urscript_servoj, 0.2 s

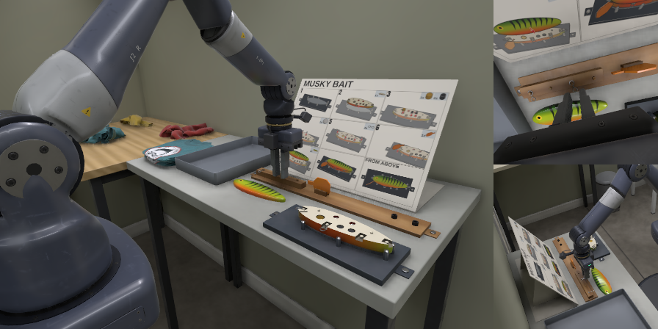R joints -6 52 72 0 56 3, 588 56 45, 0 0 -100, 5 -100 0, 17. Torso joints 524. Base. Camera 40 -438 332, 62 71 -33, 74 -67 -6
servoj([-0.1046, 0.9058, 1.2607, 0.0031, 0.9695, 0.0502])
rq_move(215)
set_torso([0.524])
set_base([0.000, 0.000, 0.0000])

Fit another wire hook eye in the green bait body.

servoj([-0.1023, 0.9187, 1.2641, 0.0028, 0.9543, 0.0044])
rq_move(216)
set_base([0.000, 0.000, 0.0001])
